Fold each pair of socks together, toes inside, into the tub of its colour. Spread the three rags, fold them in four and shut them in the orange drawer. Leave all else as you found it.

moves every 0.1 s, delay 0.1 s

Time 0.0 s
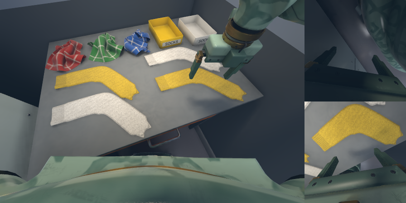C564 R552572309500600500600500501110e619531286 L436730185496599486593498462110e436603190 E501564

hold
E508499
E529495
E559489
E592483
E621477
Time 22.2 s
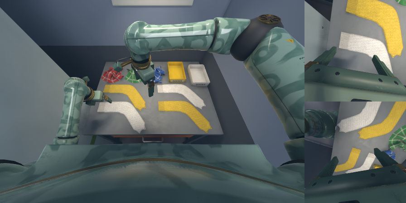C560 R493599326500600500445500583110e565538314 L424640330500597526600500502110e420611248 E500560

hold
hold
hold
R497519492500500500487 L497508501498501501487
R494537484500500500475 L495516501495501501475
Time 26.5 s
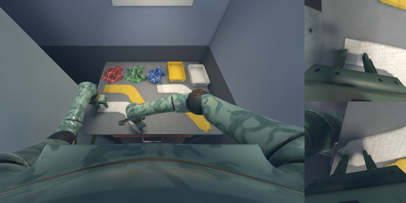C560 R481670301499600500442500581046e547584297 L413670336499600500600501501046e418606264 E500560

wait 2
R500502501500500499492 L502502499500500500491
R499502502500500499490 L503502499500500500490
R498502503500500500494 L504502499500500500495
R498502503500500500490 L504502499500500499490
R499502503 L504502500
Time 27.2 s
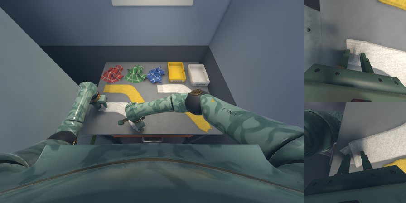C560 R480670302500600500442499581026e546584297 L414670336499600501600501501026e418606263 E500560

R499502503500500500493 L504503500499500500492
R498502503 L505502499
R498502503500500500494 L504502499500500500494
R498502504 L504503499
R498502503499500499494 L504503499500500500494
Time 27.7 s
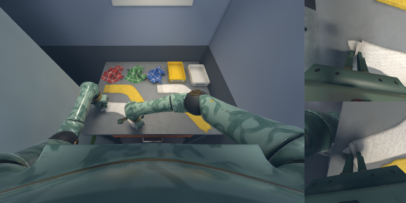C560 R479670304499600500442499581013e544584296 L416670336499600501600501501012e419606263 E500560

R499502503499500499494 L505502499499500500494
R499502503500500500500 L504503499
hold
L502502499500500499500
hold
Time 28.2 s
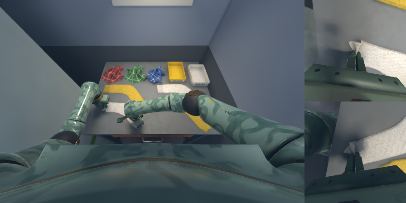C560 R478670305500600500442500581004e543583296 L417670336499600500600501501005e420607264 E500560

hold
hold
R500493502 L501493500
R499484502 L501484500
R498477502 L501477500
R500475501 L503475499
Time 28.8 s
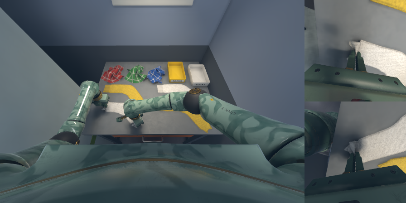C560 R478667305500600500442500581004e544582297 L418667335500600500600500501005e420607263 E500560

R502475502 L505475500
R504474503 L507475502
R508473504 L510474504
R513473505 L513473505
R517473506 L517472506
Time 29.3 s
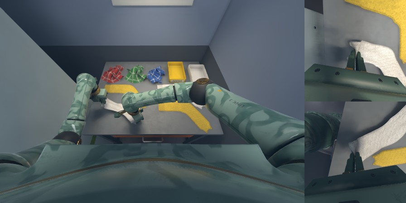C560 R480653306500600500442500581004e549575303 L421654336500600500600500501005e423607264 E500560

R520472507 L520471506
R523471507 L523471508
R524472507 L523472508
R516482505 L515482505
hold
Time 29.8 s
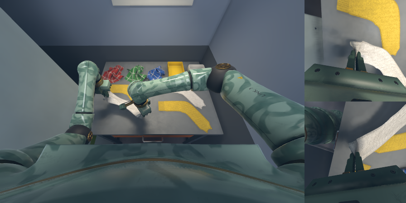C560 R491639310500600500442500581004e561565309 L432639340500600500600500501005e433606271 E500560

L500500500
hold
hold
hold
L500500499
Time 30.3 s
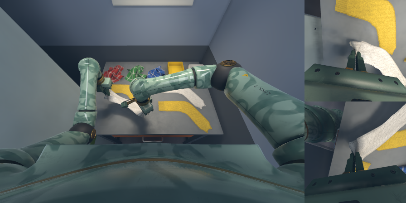C560 R492637311500600500442500581004e563564310 L433637341500600500600500501005e435606272 E500560

hold
hold
hold
hold
hold
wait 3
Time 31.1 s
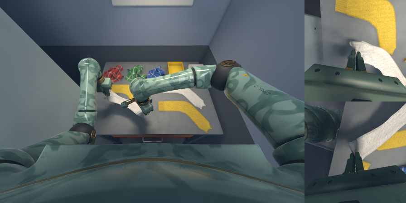C560 R492637311500600500442500581004e562564310 L433637341500600500600500501005e435606272 E500560

hold
Re502506498
Re505523491
R501500499e506537483
Re504542478
Re500543475
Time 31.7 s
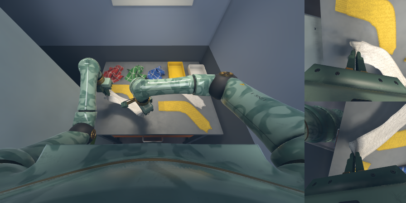C560 R492637311500600499441500581004e564572306 L433637341500600500600500501005e435606272 E500560

Re496541472
R500501499e492539469
Re488536467
R501501499501501499500e484534465
Re479530463
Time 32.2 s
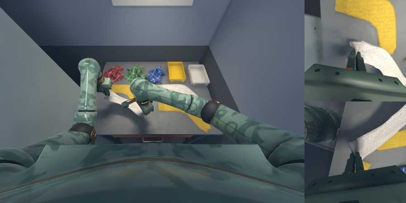C560 R492637311499600499442500581004e562593291 L433637341500600500600500501005e434606272 E500560

Re475526461
Re477519467
hold
R499499499
R500499500
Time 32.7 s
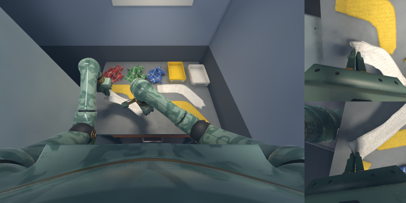C560 R492637311500600500442500582004e552604275 L433637341500600500600500501005e435606272 E500560

hold
hold
hold
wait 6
B503500495
B509501486
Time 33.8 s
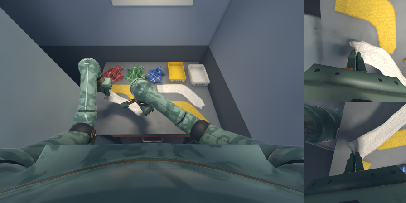C560 R492637311500600500442500582004e552604275 L433637341500600500600500501005e435606272 E500560

B516501476
B521501469
B524501465
B524501464
B522501466
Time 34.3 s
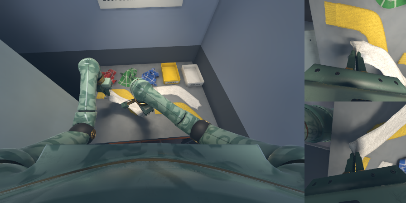C560 R492637311500600500442500582004e552604275 L433637340500600500600500501005e435606271 E500560

B517501474
B512501483
hold
hold
hold
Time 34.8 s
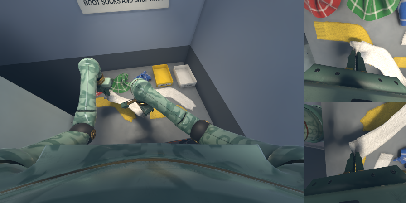C560 R492637311500600500442500582004e552604275 L433637340500600500600500501005e435606271 E500560

hold
hold
hold
hold
hold
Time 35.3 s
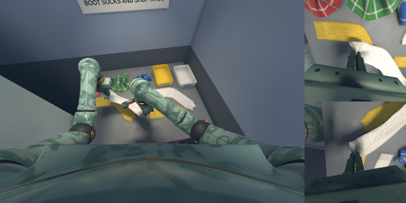C560 R492637311500600500442500582004e552604275 L433637341500600500600500501005e435606272 E500560

hold
hold
hold
hold
hold
Re500503501 Le503503501
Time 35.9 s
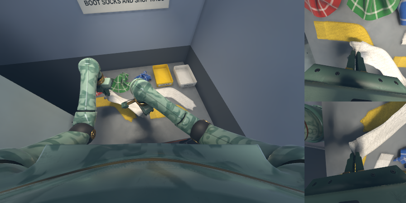C560 R492637311500600500442500582004e552604275 L433637341500600500600500501005e435606272 E500560

hold
Le504505502
hold
Re500504503 Le506505502
hold
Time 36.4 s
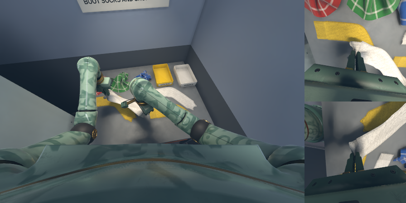C560 R492635310500600500442500582004e552604275 L433636340500600500600500501005e436606272 E500560

Re500504504 L501499500e506505503
R500499500 L500497502501500500500e483503503
L499499500500500500500e463501501
L499500498e469500501
L500501498e481501502
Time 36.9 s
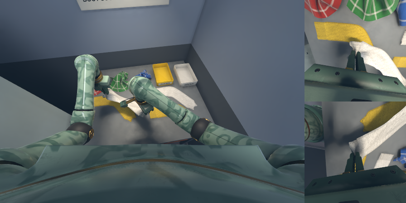C560 R492632310500600500442500582004e552603277 L433632340499600501600501501005e430605272 E500560

Re502503508 Le484502503
R500499500e503503509 Le483501503
R499499500e503502510 Le484501503
Re504501510 L499499500e485500504
Re504501511 Le485500504
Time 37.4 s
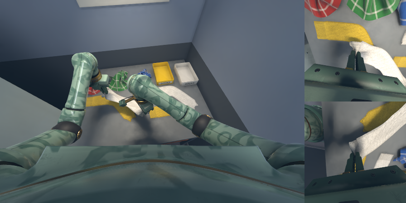C560 R492629309500600500442500581004e554601280 L433629339500600500600500500005e421602273 E500560

Re505501511 Le486500504
Re504501511 Le488501504
Re504501511 Le488501504
Re504501511 Le488500504
R500499500e504500510 Le489500504
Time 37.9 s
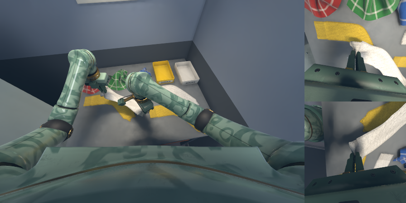C560 R492625308500600500442500582004e556598285 L433625338500600500600500500005e414599273 E500560

Re503500510 Le490500504
Re503500510 Le491500504
R500500500e503500509 Le491500504
Re503500509 Le491500504
hold
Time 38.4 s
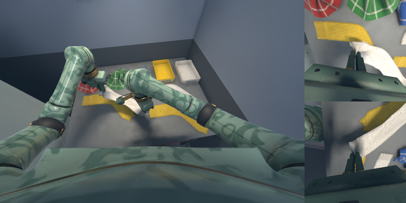C560 R492621307500600500442500581004e557594289 L433621337500600500600500501005e409595274 E500560

Re502500508 Le493500504
R499499500500500501500
Re502501508 Le492500504
R500499500
Re502500508 Le494501503
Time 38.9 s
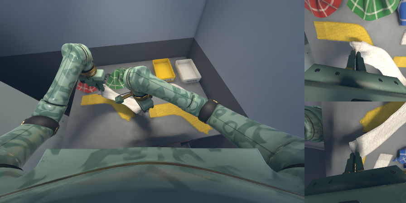C560 R492618306500600500442500581004e558591292 L433618336500600500600500500005e405592275 E500560

hold
Re501500506 Le495500503
hold
hold
Re500500504 Le497500502
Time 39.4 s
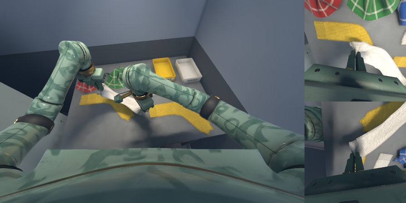C560 R492616305500600500442500582004e559589294 L433616335500600500600500501005e403590275 E500560

L500500500
hold
hold
R500500499
hold
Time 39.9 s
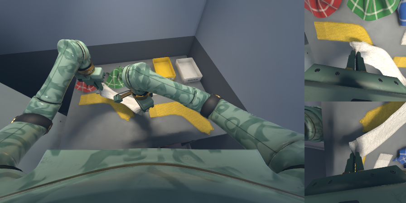C560 R492615305500600500442500582004e559588295 L433615335500600500600500501005e402589276 E500560

hold
hold
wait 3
R522500504502499500500e525495507 L521500503501499500500e503495510
R545500508503498500500e549489509 L541500507501498500500e508490521
R555499511503498500500e558486506 L549499509501498500500e512486525
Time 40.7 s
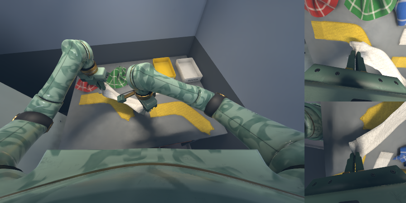C560 R498615306500600502441498581004e564587296 L439615336500600501600500502005e403588277 E500560

R553499512502498500500e557483502 L547499509501498500500e514485525
R548500511502498500500e553483497 L543500508502497500500e516486524
R546500511502498500500 L542500508e521490521
R546500513503498500500 L541500508502498500500e527496518
R544501513503497499500 L540501508502497500500e530501514
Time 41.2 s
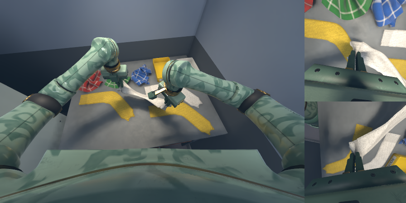C560 R524614312499600506438494578004e591580295 L462615340499600502600501506005e411581290 E500560

R540501512503497499500 L537501508e531502512
R538501513503498499500 L535501508501498499500
R501499500500499500500 L492498496500501500500
hold
R500499500500500500500
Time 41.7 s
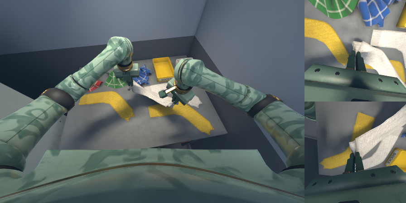C560 R531615315499600508436493577004e599581291 L470615342498600504600501508005e421580295 E500560

hold
hold
hold
hold
hold
